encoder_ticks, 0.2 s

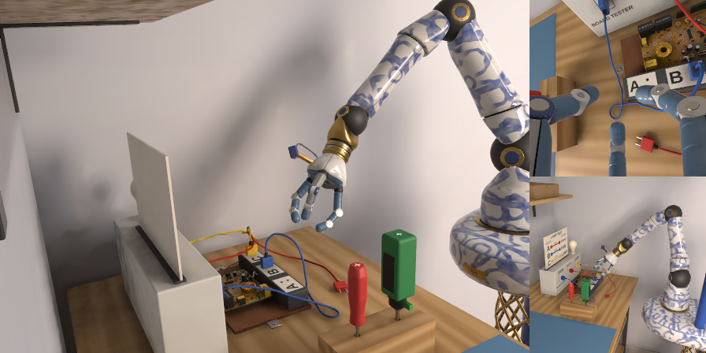R joints 67 22 44 121 55 21 57, 550 -117 180, 64 25 -72, -47 -62 -63, 44, tips 0 -30 147, 26 15 147, -26 15 147. Torso joints 526. Base. Camera 1015 659 520, -42 -87 -26, -89 45 -6
2808,2299,2549,3429,2677,2289,2698,44,0,-30,147,26,15,147,-26,15,147,526,0,0,2048

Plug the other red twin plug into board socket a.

2885,2380,2544,3445,2651,2384,2585,44,0,-31,147,26,15,147,-26,15,147,526,0,0,2048
